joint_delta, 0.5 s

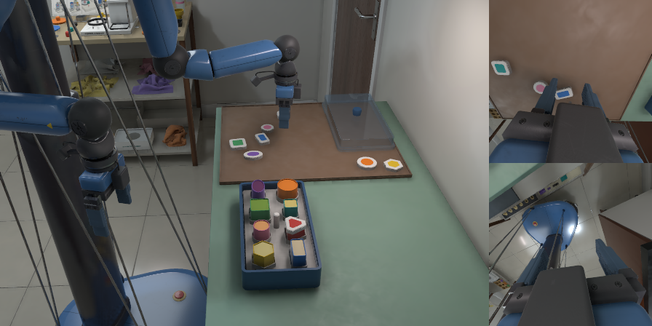R joints 4 -49 142 0 -93 -4, 150 -221 166, 0 0 -100, 0 -100 0, 94. L joints 25 2 95 0 -97 -20, 411 370 92, 0 -1 -100, 9 -100 1, 50. Torso joints 812. Base. Camera 607 -883 793, -21 80 -56, 97 23 -3

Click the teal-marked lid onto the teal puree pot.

R499500500500500501500 L670579388493536387500 B500500500
